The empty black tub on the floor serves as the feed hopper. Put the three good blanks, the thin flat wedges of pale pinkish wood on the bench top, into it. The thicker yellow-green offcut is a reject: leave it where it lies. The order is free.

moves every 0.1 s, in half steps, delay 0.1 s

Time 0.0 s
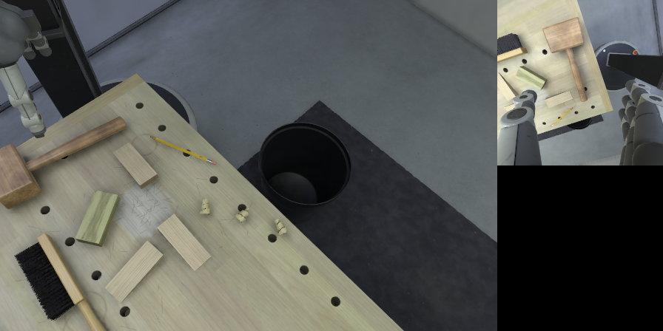C563 R414649359500600500467500594152t500408676i530590678m500590678r470590678e431522437

hold
R500504500
R500518500e500518500
R500534500e500536502
R500546500e500544500
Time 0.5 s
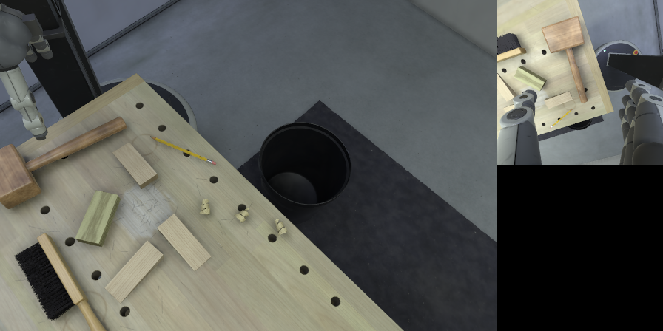C563 R414652359500600500467500594152t500408676i530590678m500590678r470590678e431523437

R500552500e503544495
R500548500e503542497
R500540500e500540500
R500536502e500540502
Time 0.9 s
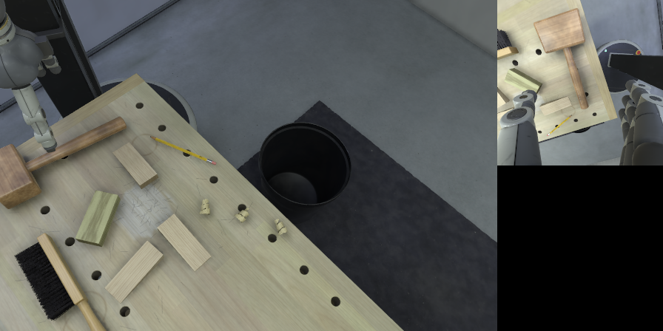C563 R414663359500600500467500594152t500408676i530590678m500590678r470590678e431533436

R500532502e497538505
R500522500e494530509
hold
hold
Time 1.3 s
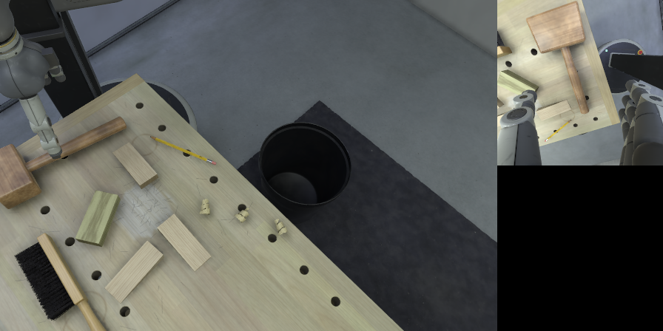C563 R414669359500600500467500594152t500408676i530590678m500590678r470590678e430541437

hold
hold
hold
R515498489501500504500t500507500i500493500m500493500r500493500
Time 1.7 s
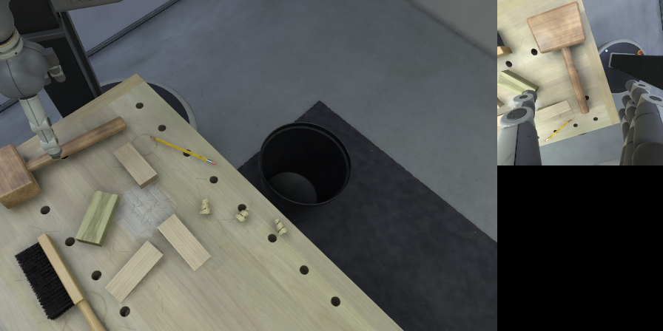C563 R414669359500600500467500594152t500408676i530590678m500590678r470590678e430541438

R530496478500500508500t500512500i500488500m500488500r500488500
R539496472501500513500i500489500m500489500r500489500
R542496470502500517500t500509499i500490499m500490499r500490499
R545498463503500521500t500507499i500489499m500489499r500489499
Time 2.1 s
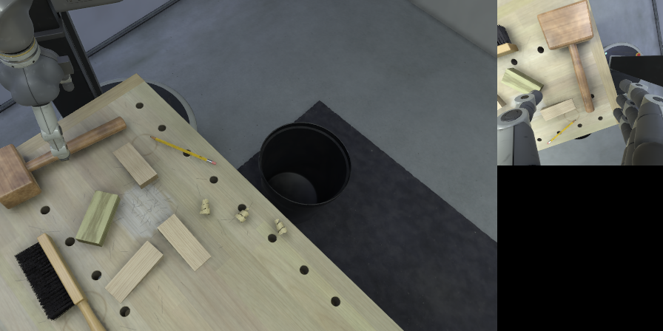C563 R420668355493600501467497594136t500419676i530578679m500578679r470578679e436543436

R550500458504498526500t500507500i500489500m500489500r500489500
R551502456502494529500t500507500i500488500m500488500r500488500
R549502456500488529500t500507500i500488500m500488500r500488500
R547504455502484527500t500508500i500488500m500488500r500488500
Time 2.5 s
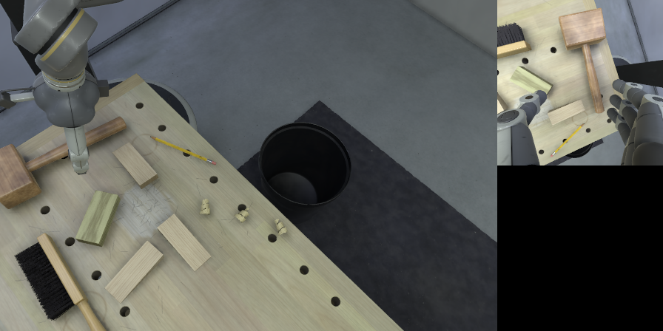C563 R431668346473596502465488593114t500427676i530564678m500564678r470564678e451551431

R545506455502480527500t500509499i500488500m500488500r500488500
R543508456499476524500t500509499i500489500m500489500r500489500e550542489
R542508460497470522500t500510500i500495500m500495500r500495500e540534495
R538508457496468518500t500510500i500496500m500496500r500496500
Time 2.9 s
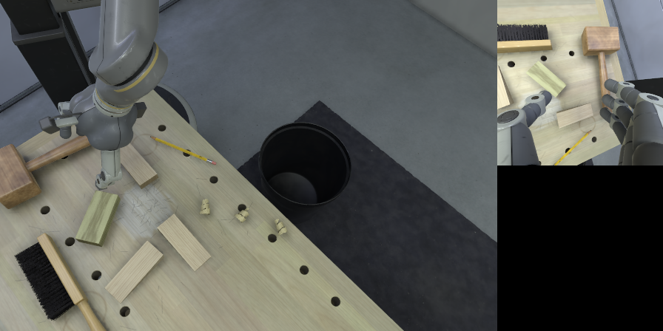C563 R441669336454589496453480586090t500436676i530550678m500550678r470550678e465562427

R542510452497466514500t500511500
R544512449498462510500t500501500
R545512447497460505500t500507500i500494500m500494500r500495500
R543514446494462507500t500505500i500499500m500499500r500499500
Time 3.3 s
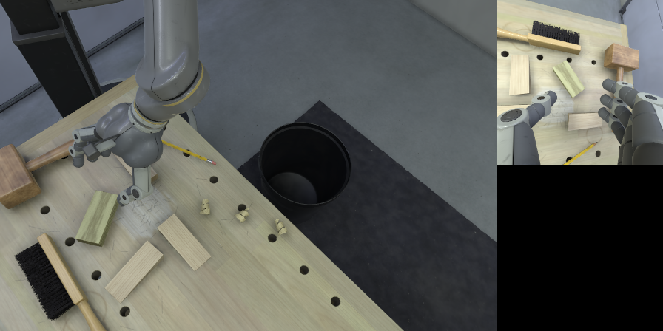C563 R450671325449584481434476571080t500445676i530548678m500548678r470548678e472569426

R541516446494462509500t500505500i500501500m500501500r500501500
R541516448494464509500t500503500r500502500
R538514449492464508500
R536516449492466506500e508516492
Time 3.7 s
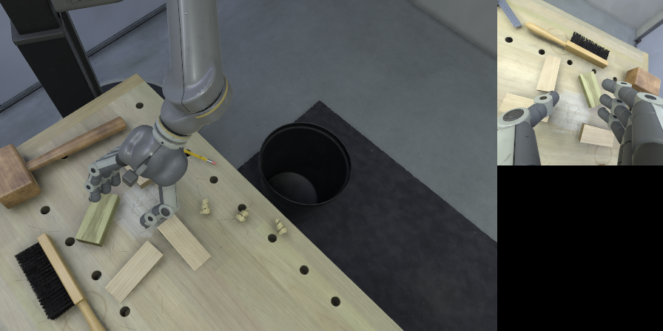C563 R460674313451579464418473551074t500449676i530547678m500547678r470547678e476574424

R536516451493470505500e505518487
R529514455493478505500e507520487
R523512462495484503500e505520485
R522510468496490501500
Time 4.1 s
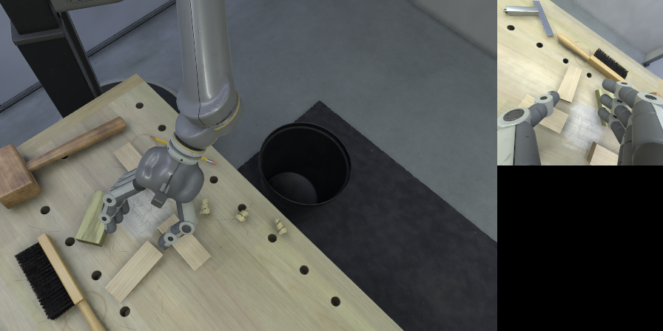C563 R468678302456575451411471535074t500450676i530547678m500547678r470547678e478579422

R516510475498494500500
R509504486
R501500494
hold
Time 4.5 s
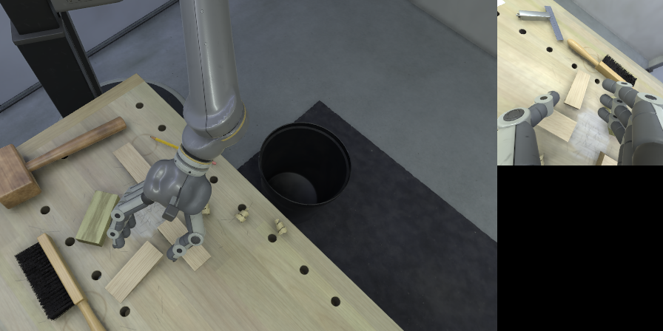C563 R471679298458575449410471532074t500450676i530547678m500547678r470547678e479583419

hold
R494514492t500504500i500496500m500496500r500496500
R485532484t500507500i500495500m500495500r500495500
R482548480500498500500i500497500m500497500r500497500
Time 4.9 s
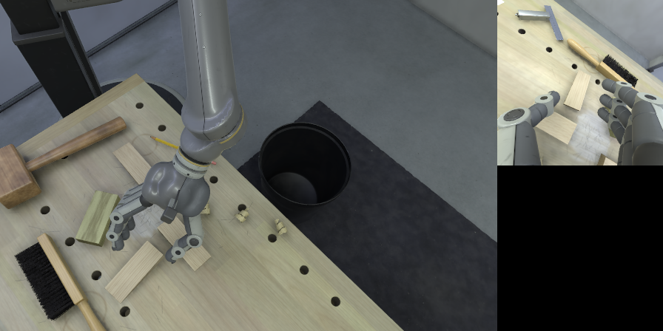C563 R470681297458575449410471532071t500451676i530546678m500546678r470546678e479584418

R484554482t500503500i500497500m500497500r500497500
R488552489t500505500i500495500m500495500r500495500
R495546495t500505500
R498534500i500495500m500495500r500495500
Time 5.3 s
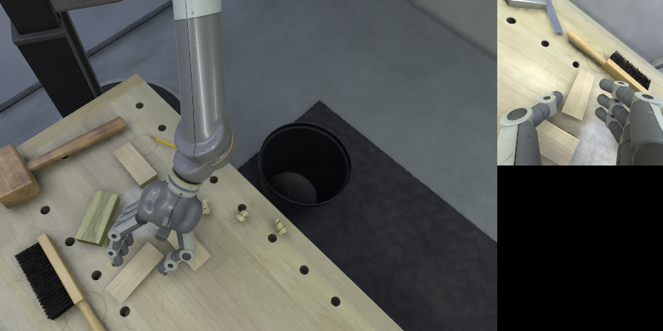C563 R467693293458575449410471531061t500457676i530541678m500541678r470541678e479591413

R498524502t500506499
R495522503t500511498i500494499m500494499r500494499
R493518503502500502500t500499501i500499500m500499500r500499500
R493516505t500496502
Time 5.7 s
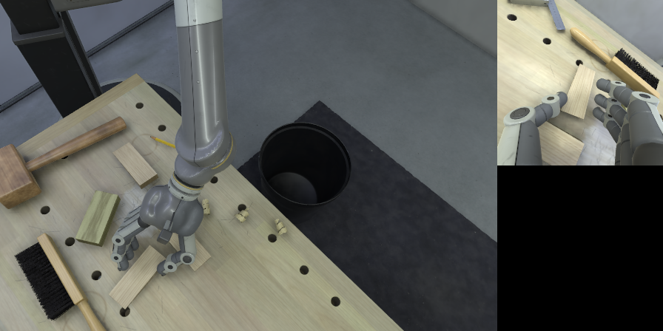C563 R468696292460575447409473531046t500467674i530536678m500536678r470536678e480593412

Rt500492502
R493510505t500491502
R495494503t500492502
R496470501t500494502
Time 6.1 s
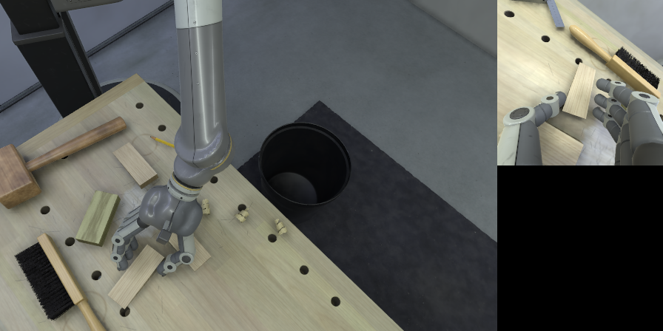C563 R467696293459575448409472531052t500461675i530537678m500537678r470537678e480594412

R492464500500494502500
R489476504500490500500
R493504503500492500500t500503499e490486500
R498530502t500504499
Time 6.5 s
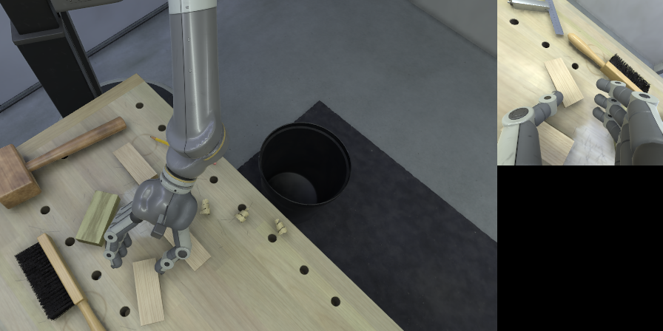C563 R465691293461575446408472527057t500456677i530537678m500537678r470537678e479588414

R500534500
R500524500
R496520501502500500500
hold
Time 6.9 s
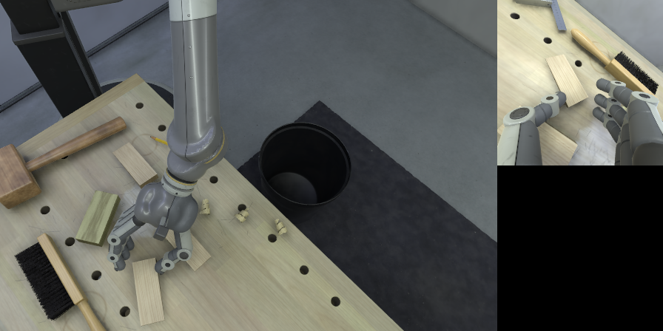C563 R466695293462574445407472526051t500463675i530537678m500537678r470537678e479590413

R493516503
hold
R493512503t500496502
R493492503503500503500
R491470502503496503500t500495502
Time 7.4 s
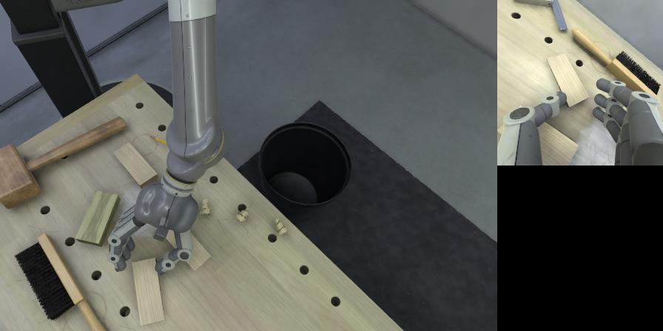C563 R466695293463575445407473525051t500462675i530537678m500537678r470537678e479590413

R494466499502482502500
R499472496500470502500t500500499
R501482494500466502500t500502499
R504488493500466500500
